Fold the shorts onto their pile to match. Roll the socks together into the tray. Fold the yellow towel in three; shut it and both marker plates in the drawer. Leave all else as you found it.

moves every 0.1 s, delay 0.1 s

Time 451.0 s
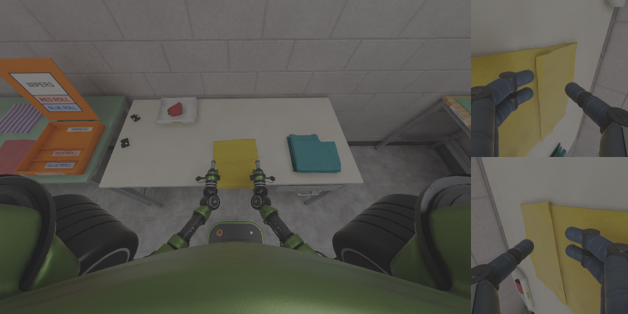C561 R530708342500560580500580440036t500473646i512526647m488526646e572649222 L469708341500559581500419559037t500527645i512474647m488474647e429649222 E500562

R502505454506500500500 L500506455506500500500
R503507456506500500500 L500507456506500500500
R502508459506500500500 L500509459506500500500
R502509464506500500500 L500509464506500500500
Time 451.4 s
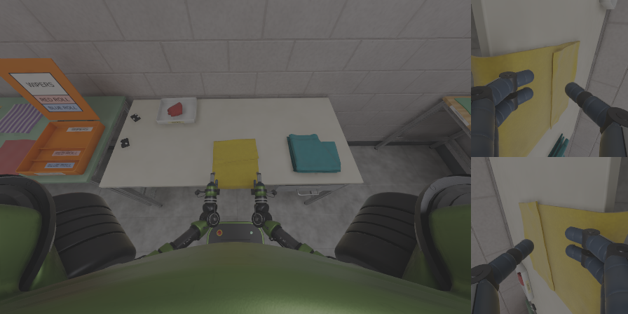C561 R531710326500553585500585447036t500473646i512526647m488526646e584646223 L470710326500553585500415553037t500527645i512474647m488474647e418646223 E500562

R502510469505500500500 L499511470505500500500
R502511475505500500500 L499511476505500500500
R501513481505500500500 L500513482505500500500
R500519486504500500500 L501519486505500500500
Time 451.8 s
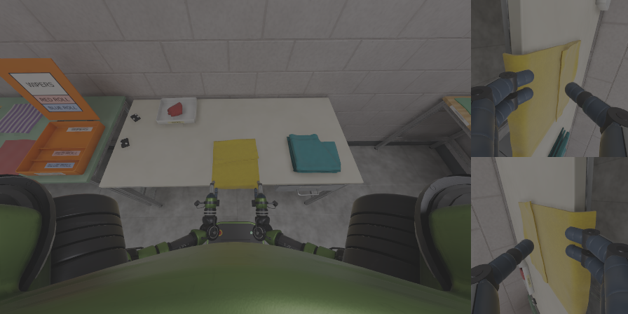C561 R532714316499547588500588453036t500473646i512526647m488526646e590645232 L469714316500547588500412547037t500527645i512474647m488474647e412646231 E500562

R499525490504500500500 L501525490504500500500
R500528493503500499500 L500528493503500500500
R500529497503500499500 L500528497503500500500
R500528504 L500526504
